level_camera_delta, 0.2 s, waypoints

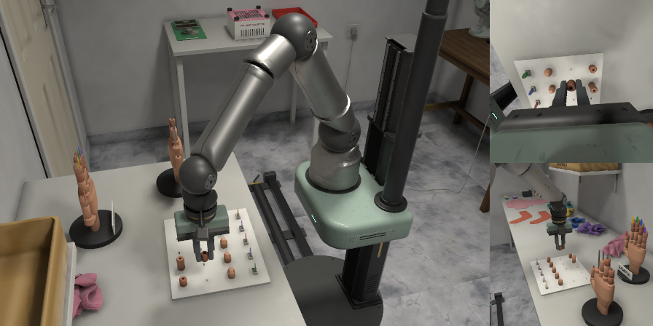R -94 756 716, 0 100 0, -98 0 -22, 17. Camera 841, 0 58 82, 100 0 0

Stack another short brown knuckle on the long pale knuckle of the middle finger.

R492458525500500500483
